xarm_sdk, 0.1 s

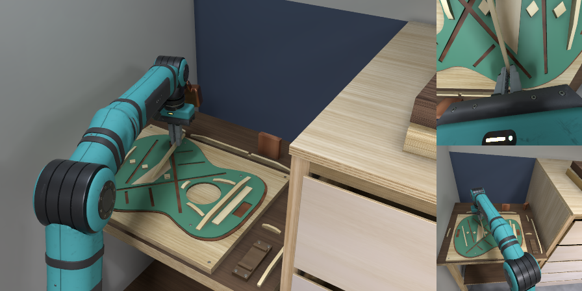R 826 12 50, 0 0 -100, 10 100 0, 6. Camera -284 -397 822, 80 20 -56, 23 -97 -2
arm.set_servo_cartesian([826.5, 11.6, 50.4, -179.7, 0.0, 174.4])
arm.set_gripper_position(45)

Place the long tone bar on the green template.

arm.set_servo_cartesian([829.5, 80.2, 44.0, -180.2, 0.0, 176.9])
arm.set_gripper_position(0)
